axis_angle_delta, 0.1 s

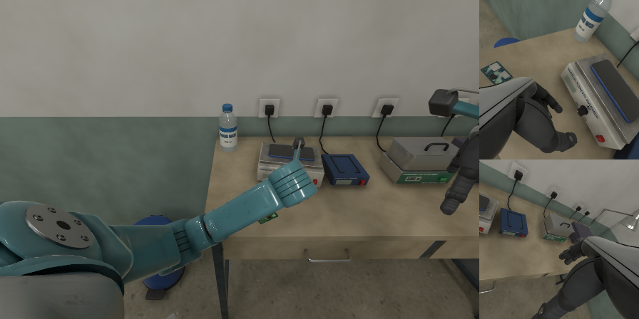R 567 -10 267, 0 0 -100, 100 0 0, 96, tips 15 -12 123, 21 106 124, 4 106 125. L 573 257 84, 85 -12 -52, 23 -80 56, 26, tips 15 -19 124, 15 -75 125, 6 -44 74. Camera 164 61 494, 57 56 -60, 70 -71 0

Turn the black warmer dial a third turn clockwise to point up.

right position: 0.0 0.0 0.0; rotation: 0.92 -0.21 0.34 0.1
left position: 1.8 0.3 -1.8; rotation: -0.51 -0.19 0.84 13.1; gripper: 2.6; thumb: 0.0 0.0 0.0; index: 0.0 0.0 0.0; middle: 0.0 0.0 0.0
